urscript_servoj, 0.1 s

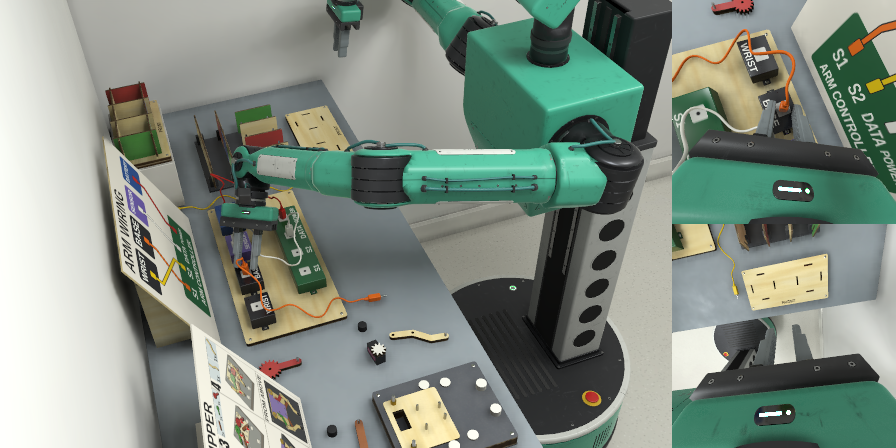R joints 127 98 -92 133 -74 112 -142, 332 -456 258, 14 0 -99, 0 -100 0, 25. L joints 99 -10 -120 61 82 -91 129, 697 -29 60, 32 55 -77, 86 -51 0, 25. Torso joints 525. Base. Camera 802 1089 1143, -20 -72 -67, -95 32 -6
servoj([2.2176, 1.7067, -1.6022, 2.3161, -1.2901, 1.9575, -2.4755]) # right
rq_move(197) # right
servoj([1.7247, -0.1768, -2.0939, 1.0636, 1.4368, -1.5967, 2.2527]) # left
rq_move(197) # left
set_torso([0.525])
set_base([0.000, 0.000, 0.0000])

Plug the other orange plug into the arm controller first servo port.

servoj([2.2169, 1.7066, -1.6030, 2.3161, -1.2908, 1.9566, -2.4756]) # right
servoj([1.7257, -0.1783, -2.0929, 1.0638, 1.4376, -1.5986, 2.2531]) # left
set_base([0.000, 0.000, 0.0001])
